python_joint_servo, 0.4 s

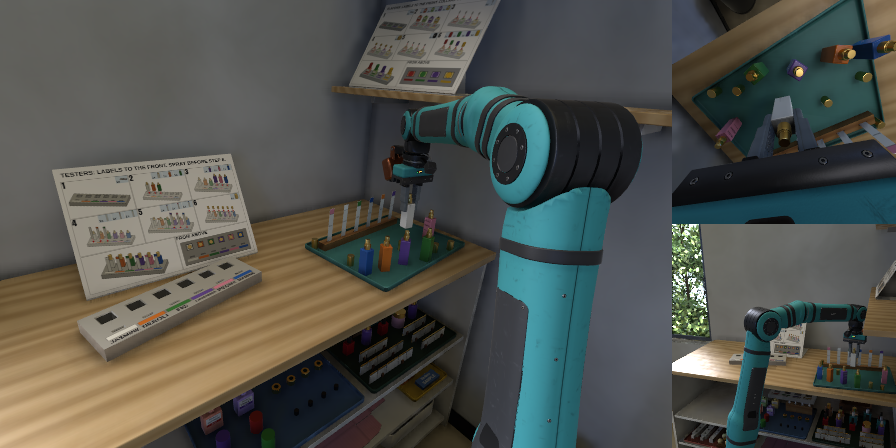R joints 17 9 90 0 82 -25, 716 -202 159, 0 0 -100, -15 99 0, 26. Camera -93 339 488, 86 -34 -38, -35 -94 5
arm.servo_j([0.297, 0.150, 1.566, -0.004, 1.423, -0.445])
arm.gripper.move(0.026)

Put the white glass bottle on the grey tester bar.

arm.servo_j([0.105, 0.082, 1.647, -0.002, 1.412, -0.854])
arm.gripper.move(0.000)
